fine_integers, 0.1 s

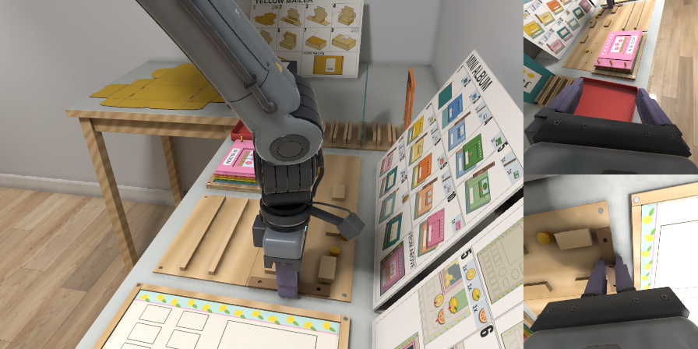R 149 -494 12, 1 1 -100, -61 -79 -2, 19. L 324 57 107, -14 -82 -55, -82 41 -40, 94. Base. Camera -50 -876 463, 34 79 -52, 90 -43 -5
14909,-49361,1203,-29609,10016,-156,1933,32402,5654,10662,10337,-21352,10393,9400,0,0,0

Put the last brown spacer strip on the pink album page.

15071,-49193,1194,-29565,9977,-197,1347,32461,5720,10687,10341,-21360,10385,9400,3,-8,3
